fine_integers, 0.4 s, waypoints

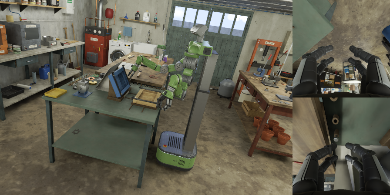R 739 -205 102, 41 2 -91, -3 100 1, 20, tips 18 -18 146, 18 18 147, -18 17 146, -18 -18 146. L 242 619 159, 27 33 -90, -76 65 1, 40, tips 19 28 146, 18 -28 146, -18 -28 146, -18 28 146. Base. Camera 160 2053 833, 14 -91 -39, -97 -21 14
73937,-20536,10198,-413,27141,223,2037,1849,-1796,14649,1842,1841,14678,-1842,1741,14621,-1842,-1751,14640,24163,61915,15870,-11483,24792,2675,3990,1859,2791,14638,1842,-2799,14622,-1842,-2800,14621,-1842,2791,14619,0,0,0

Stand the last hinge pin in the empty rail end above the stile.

75318,-22129,7741,56,27002,-7,2010,1909,-1844,14715,1842,1850,14673,-1842,1771,14631,-1842,-1753,14639,24162,61894,15876,-11489,24799,2664,3969,1858,2789,14642,1842,-2748,14687,-1842,-2748,14686,-1842,2758,14626,2,-5,0
